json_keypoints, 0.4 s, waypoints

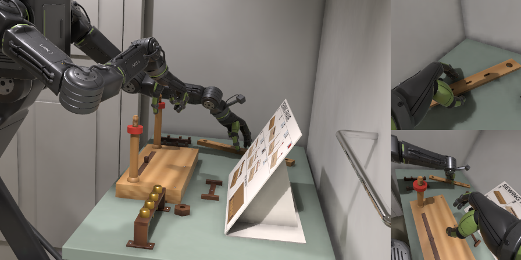R 437 51 211, -11 18 -98, 75 66 4, 60, tips 15 10 124, 24 85 126, 7 84 125, -10 40 66, -22 39 60. L 670 354 32, 32 -15 -93, -43 -91 0, 54, tips 15 -13 124, 24 -81 125, 7 -81 125, -10 -41 66, -22 -39 59. Base. Camera 694 -1436 547, -11 96 -25, 99 13 7
{"right": {"points": [450.2, 29.1, 328.2, 406.9, 24.9, 209.5, 466.6, 77.4, 212.5], "thumb": [14.9, 9.7, 124.3], "index": [24.1, 84.7, 125.7], "middle": [6.7, 84.0, 124.9], "ring": [-10.3, 40.2, 66.5], "little": [-21.7, 39.5, 59.6]}, "left": {"points": [630.9, 372.0, 143.6, 653.9, 320.4, 31.6, 685.3, 387.1, 31.5], "thumb": [15.1, -12.6, 124.3], "index": [23.7, -81.2, 125.0], "middle": [6.7, -81.3, 124.9], "ring": [-9.9, -40.5, 65.5], "little": [-21.7, -38.7, 59.3]}, "base": [0.0, 0.0, 0.000]}

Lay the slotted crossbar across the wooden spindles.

{"right": {"points": [449.9, 29.3, 328.3, 406.6, 25.0, 209.6, 466.3, 77.6, 212.6], "thumb": [14.7, 9.9, 124.3], "index": [24.1, 84.9, 125.7], "middle": [6.6, 83.7, 124.9], "ring": [-10.3, 40.1, 66.4], "little": [-21.1, 39.6, 58.9]}, "left": {"points": [635.4, 369.6, 130.0, 661.6, 324.2, 17.9, 687.3, 379.0, 18.0], "thumb": [15.2, -22.9, 123.3], "index": [23.7, -74.4, 125.0], "middle": [6.7, -75.5, 124.9], "ring": [-10.0, -40.6, 65.4], "little": [-20.7, -38.7, 58.3]}, "base": [0.0, 0.1, 0.000]}
